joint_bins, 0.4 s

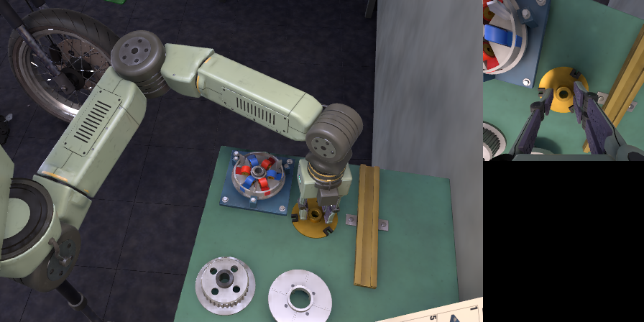R joints -58 106 85 101 73 91 -129, 720 51 887, 0 0 -100, 100 -8 0, 35. Torso joints 595. Base. Camera 509 -369 1694, 9 57 -82, 99 -17 -1

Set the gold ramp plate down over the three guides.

128 124 126 129 131 130 127 44 129 128 128 128
